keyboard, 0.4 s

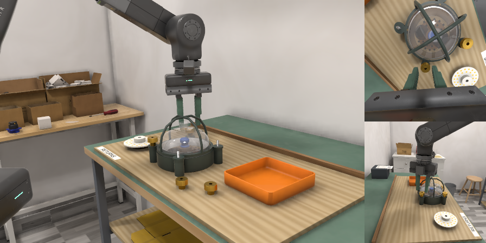R 9 207 831, 0 100 0, -99 0 -12, 31. Camera 298, -1 24 97, 100 5 0

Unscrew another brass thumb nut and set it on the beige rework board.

> a1 f10 e48 x31
